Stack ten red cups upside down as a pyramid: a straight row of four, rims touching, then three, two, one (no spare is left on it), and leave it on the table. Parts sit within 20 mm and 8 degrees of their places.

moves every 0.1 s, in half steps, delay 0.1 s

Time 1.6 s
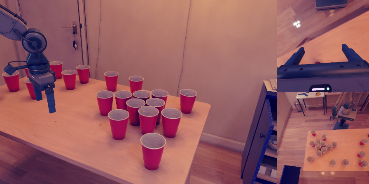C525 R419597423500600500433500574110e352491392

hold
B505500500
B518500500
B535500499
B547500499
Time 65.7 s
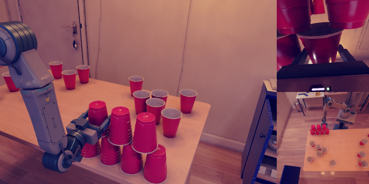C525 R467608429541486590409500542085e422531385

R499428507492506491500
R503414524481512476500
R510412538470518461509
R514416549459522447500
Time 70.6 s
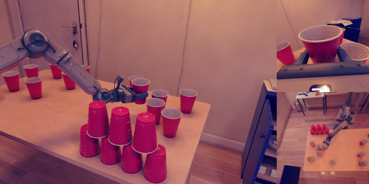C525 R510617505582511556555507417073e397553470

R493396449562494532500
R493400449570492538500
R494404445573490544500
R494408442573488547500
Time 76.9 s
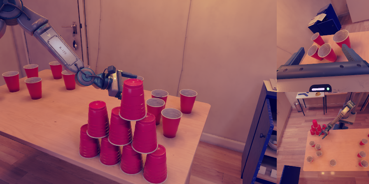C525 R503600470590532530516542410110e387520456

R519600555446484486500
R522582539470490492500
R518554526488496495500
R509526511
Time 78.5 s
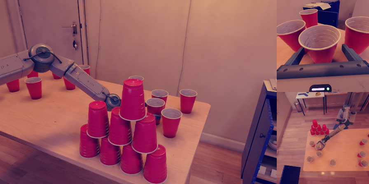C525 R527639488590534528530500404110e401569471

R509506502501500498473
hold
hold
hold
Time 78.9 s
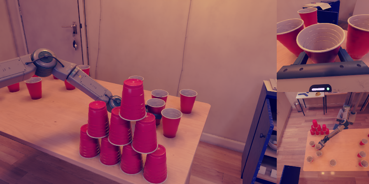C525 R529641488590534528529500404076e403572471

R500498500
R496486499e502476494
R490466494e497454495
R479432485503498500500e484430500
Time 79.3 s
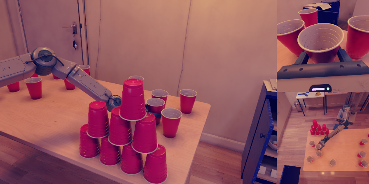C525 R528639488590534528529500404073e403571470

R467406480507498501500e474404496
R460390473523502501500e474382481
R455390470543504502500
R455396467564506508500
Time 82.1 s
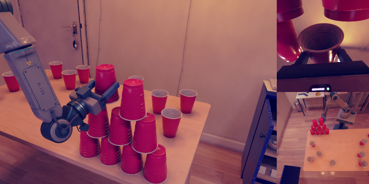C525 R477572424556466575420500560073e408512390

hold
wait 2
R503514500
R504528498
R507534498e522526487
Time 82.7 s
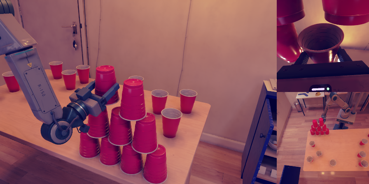C525 R477574424556466576420500560073e409513390

R504528498e518522482
R504520498e513516482
R504514498e509512484
R503510500e505508488
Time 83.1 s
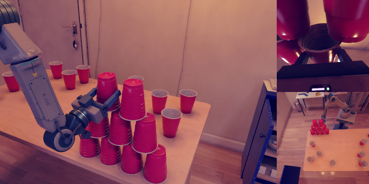C525 R479579423556466575420500560073e413518387

R500504500500500500512
R500502500
hold
hold
R500498500
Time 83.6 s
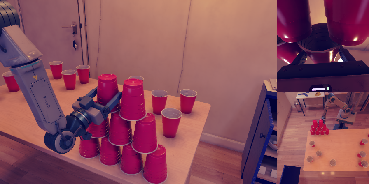C525 R479580423556466575420500560085e413519386

R500484494
R499468492500502500500
R497448492497504500500
R497434500493506499500
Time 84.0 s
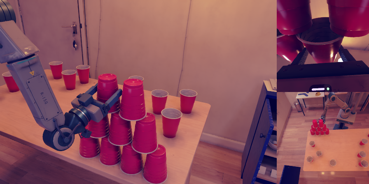C525 R479576422557466575420500561085e411516386

R497422516484514494500
R497418537473522485510
R494428563457530476500
R491446582444538470511
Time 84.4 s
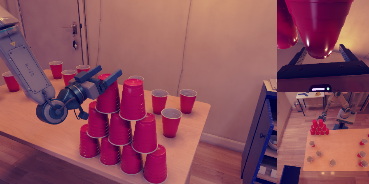C525 R478560427564473572429516569095e397503391

R487472592433538464500
R485496598426536463504
R491518600422532462500
R494532600419526465500
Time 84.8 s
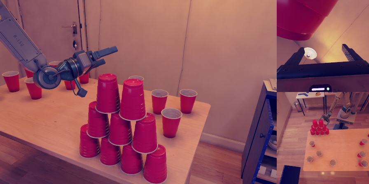C525 R476555446577488563458565563110e379493402

R502548596418520467500
R512556591415516467500
R524568586415510467500
R532572580414504469500
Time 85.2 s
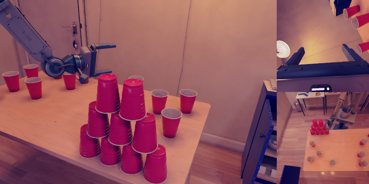C525 R477565467584504554485597516110e377493413

R540578571415498470500
R544580566415492470500
R550582561415486470500
R555582555415482470500
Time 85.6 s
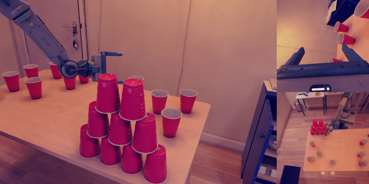C525 R486582482585518550507590456110e385501428

R557584551417478468500
R559586548417474468500
R565586547421472467500
R570586544428472467500e541594566
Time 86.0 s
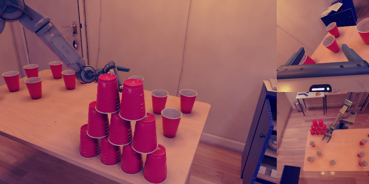C525 R498600493581530550534545417110e392515445

R574592542441476471500e546606557
R574592540457482476500e548614549
R559574532475490486500
R541548519490496494500
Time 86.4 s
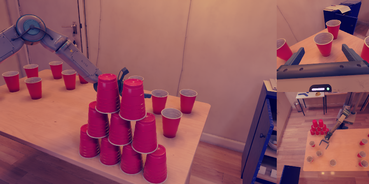C525 R513619502579534550552503415110e401537458

R522522505
hold
hold
hold
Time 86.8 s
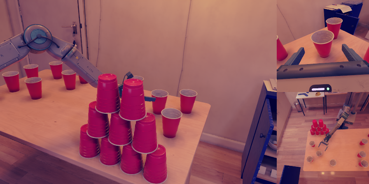C525 R517623504580534550553500415110e405546460

R519516511
R540536524
R555552534
R560554535
R555550534
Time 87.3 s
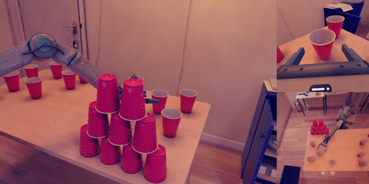C525 R524630508579535550553500415110e409556460

R552548529
R539534522
R527524515501500498488
R516512509
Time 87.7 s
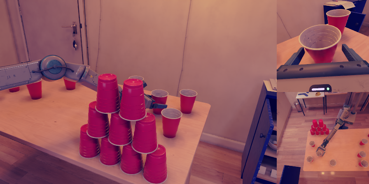C525 R534639514579535550553500415110e416575457

R509508505500500500473
hold
R502500501
hold
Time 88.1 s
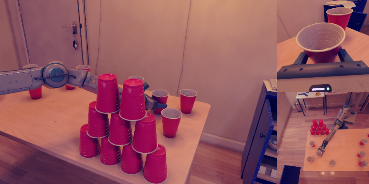C525 R536641516580534550553500415076e418581455

R501498498
R498486496
R495468490
R493432481501498498500e495418496
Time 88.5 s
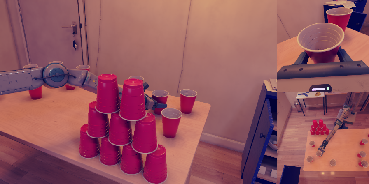C525 R537640516580534550553500415074e418580455

R489404470e492390491
R487386463508498499500e487378478
R485382459516500503500e490382465
R486380454529502509500e494386448
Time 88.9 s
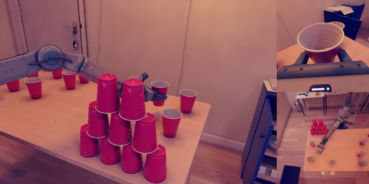C525 R534622510579532552554502416074e416560454

R485380453544504514500e495394435
R483384452556506521500
R483388452565506529500
R482388453568504534500
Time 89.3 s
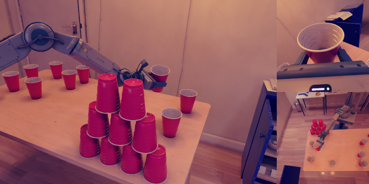C525 R531598500579524557550531419073e415537441

R482388453571504537500
R481390452571502537500
R478392449570500538500e487446405
R477394446570496541500
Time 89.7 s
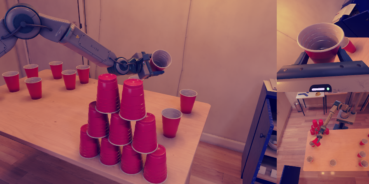C525 R527575490576512563533577445074e413522423

R474396444570494541500
R471400441569492543500
R470402440569490543500
R468406433567488544500
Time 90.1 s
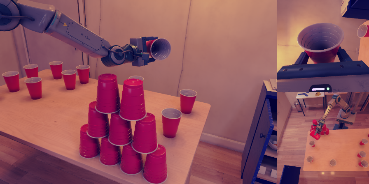C525 R521554479572501569507599492074e408513405

R466410429566486543500
R463418424565484545500
R459426418563482546500
R456438413563480546500
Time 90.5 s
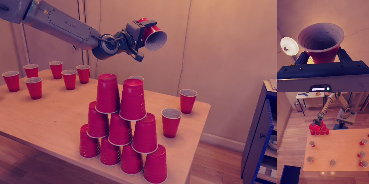C525 R514535464568489573474589538074e400506391

R453450407563478546500e460482439
R452470402563474546500
R451488398560472546500
R448514398555474544500
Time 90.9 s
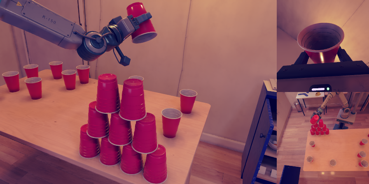C525 R504524445562477575442550564073e391501379

R448536401547476537500
R454564409536480528500
R464580422526484522500
R478572449515492513500
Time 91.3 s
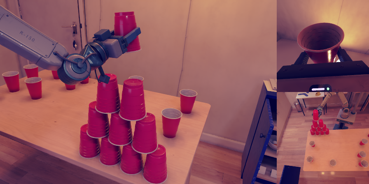C525 R493531425557468575423509563073e387502368

R488550474
R497528492
R500512497
R500502500500498500500
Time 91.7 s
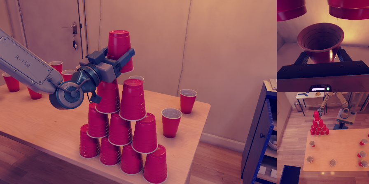C525 R490543418557466575420500560073e390506362

hold
R501500498500500500500
hold
hold
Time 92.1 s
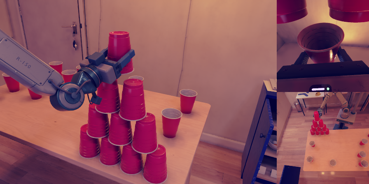C525 R490543418556466575420500560073e390507362

R500512500
R500526500
R502532501
R500528503e513516485
R499520502
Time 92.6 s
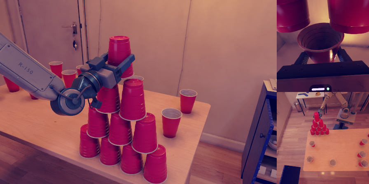C525 R490547418556466575420500560073e392509361

R500514500
R500508500
R499504502500500500512
hold
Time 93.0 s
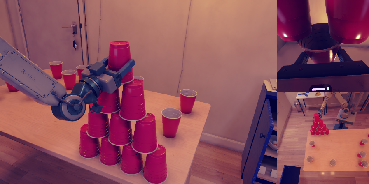C525 R490550418556466575420500560073e394511359

hold
hold
R500498497
R493492489
R486486480
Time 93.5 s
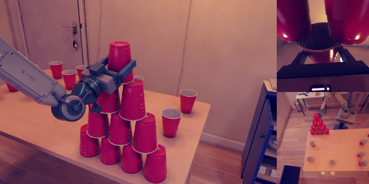C525 R490551418556466575420500560085e394511359

R473476467
R465472452
R452476433
R443486422500498500525
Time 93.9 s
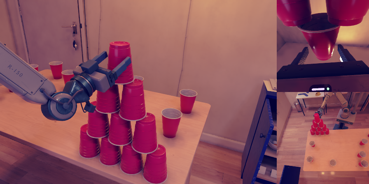C525 R485546411556466575420500560085e387506359

R435492416
R437494417500500500500
R449494433
R467494456
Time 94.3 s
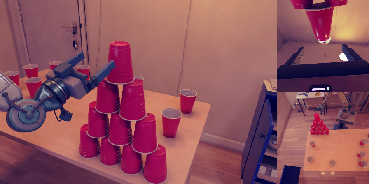C525 R472544394556466575420500560110e377502357

R484496479
hold
hold
hold
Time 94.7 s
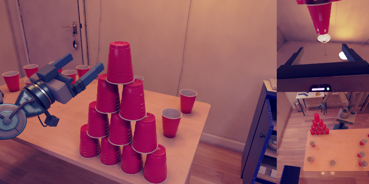C525 R467543388556466575420500560110e373500357

hold
hold
R499502502
hold
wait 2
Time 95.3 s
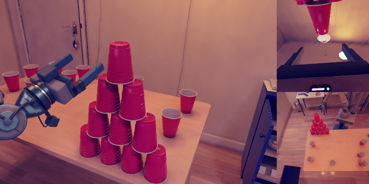C525 R467543388556466575420500560110e374501357

hold
hold
hold
hold
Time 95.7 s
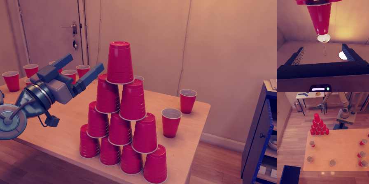C525 R467543388556466575420500560110e374501357

hold
hold
hold
hold
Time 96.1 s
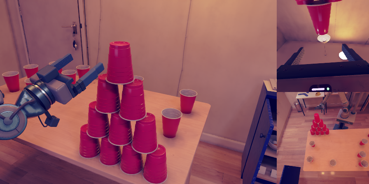C525 R467543388556466575420500560110e374501357

done
